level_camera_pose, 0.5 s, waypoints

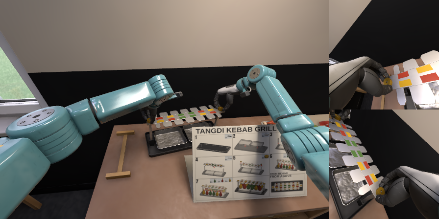R 285 384 541, 0 100 -1, -59 1 80, 20, tips 15 29 125, 24 64 126, 7 63 125. L -67 384 450, 1 100 0, 63 -1 -78, 20, tips 15 -30 125, 24 -65 125, 7 -64 125. Base. Head -6 36. Camera 563, 0 59 81, 100 0 0
R571596385500600499441501580020t500500500i500500500m500500500 L483596362501600500563499422020t500500500i500500500m500500500 B500500500 E500500

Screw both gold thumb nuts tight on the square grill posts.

R571596385500600500430501571001t502527490i497486495m499488495 L483596362500600500573500432001t503473489i498512496m499513495
